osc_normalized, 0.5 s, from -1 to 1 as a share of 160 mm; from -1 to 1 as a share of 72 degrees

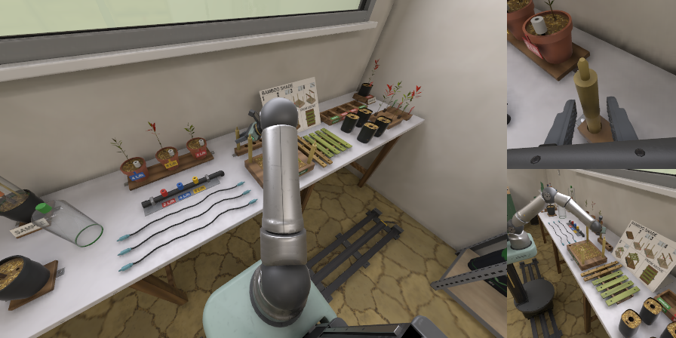R 671 -220 106, 58 57 -58, 70 -72 -1, 35. Base. Camera 1 108 661, 58 -36 -73, -53 -85 0

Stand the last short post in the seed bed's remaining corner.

[0.021, 0.021, -0.017, -0.004, -0.006, 0.000, 0.81, 0.000, 0.000, 0.000]
